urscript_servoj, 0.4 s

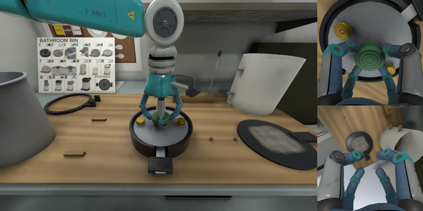R joints 87 69 -46 109 101 -108 132, 428 -267 385, 21 2 -98, 34 -94 6, 33, tips 0 -23 123, 23 0 123, 0 23 123, -24 0 123. L joints 82 19 -82 83 -96 80 -100, 427 -6 76, -1 0 -100, -100 0 1, 46, tips 0 29 123, 30 0 123, 0 -30 123, -29 0 123. Torso joints 515. Base. Head 0 32. Camera 166 0 271, 85 0 -52, 0 -100 0
servoj([1.5175, 1.2006, -0.8000, 1.8999, 1.7659, -1.8861, 2.2972]) # right
rq_move(188) # right
set_thumb([0.000, -0.023, 0.123]) # right
set_index([0.023, 0.000, 0.123]) # right
set_middle([0.000, 0.023, 0.123]) # right
set_ring([-0.024, 0.000, 0.123]) # right
servoj([1.4336, 0.3261, -1.4265, 1.4511, -1.6788, 1.3912, -1.7401]) # left
rq_move(162) # left
set_thumb([0.000, 0.029, 0.123]) # left
set_index([0.030, 0.000, 0.123]) # left
set_middle([0.000, -0.030, 0.123]) # left
set_ring([-0.029, 0.000, 0.123]) # left
set_torso([0.515])
set_base([0.000, 0.000, 0.0000])
set_head([0.0003, 0.5503])

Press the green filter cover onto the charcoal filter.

servoj([1.4269, 0.3232, -1.4321, 1.4466, -1.6848, 1.3842, -1.7424]) # left
rq_move(193) # left
set_thumb([0.000, 0.019, 0.119]) # left
set_index([0.013, 0.000, 0.117]) # left
set_middle([0.000, -0.013, 0.117]) # left
set_ring([-0.013, 0.000, 0.117]) # left
set_base([0.000, 0.000, 0.0001])
